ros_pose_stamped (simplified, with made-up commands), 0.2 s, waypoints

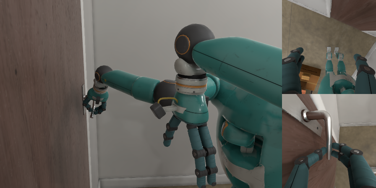R 529 -487 977, 12 -57 -81, -97 13 -23, 9, tips 0 -13 144, 12 14 146, -12 12 146. L 440 123 1077, 0 0 -100, 0 -100 0, 126, tips 0 75 145, 12 -74 147, -12 -74 147. Camera 679 453 1330, -37 -89 -28, -93 38 2
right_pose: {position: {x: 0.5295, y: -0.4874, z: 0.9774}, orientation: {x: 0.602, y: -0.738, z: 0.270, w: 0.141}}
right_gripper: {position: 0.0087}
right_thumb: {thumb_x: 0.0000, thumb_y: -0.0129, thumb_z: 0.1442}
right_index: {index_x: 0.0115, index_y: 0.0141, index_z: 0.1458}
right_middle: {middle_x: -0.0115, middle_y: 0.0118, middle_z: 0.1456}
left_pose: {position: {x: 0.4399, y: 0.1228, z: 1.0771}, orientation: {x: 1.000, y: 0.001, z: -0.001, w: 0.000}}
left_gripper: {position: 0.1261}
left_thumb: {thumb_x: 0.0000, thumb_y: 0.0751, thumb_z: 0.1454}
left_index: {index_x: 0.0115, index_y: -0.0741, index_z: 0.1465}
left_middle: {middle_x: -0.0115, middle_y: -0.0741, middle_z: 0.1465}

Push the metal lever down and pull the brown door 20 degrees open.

right_pose: {position: {x: 0.5037, y: -0.4763, z: 0.9742}, orientation: {x: 0.588, y: -0.756, z: 0.255, w: 0.134}}
right_gripper: {position: 0.0000}
right_thumb: {thumb_x: 0.0000, thumb_y: 0.0117, thumb_z: 0.1308}
right_index: {index_x: 0.0115, index_y: -0.0055, index_z: 0.1371}
right_middle: {middle_x: -0.0115, middle_y: -0.0080, middle_z: 0.1363}
left_pose: {position: {x: 0.4400, y: 0.1222, z: 1.0779}, orientation: {x: 1.000, y: 0.001, z: 0.000, w: 0.000}}
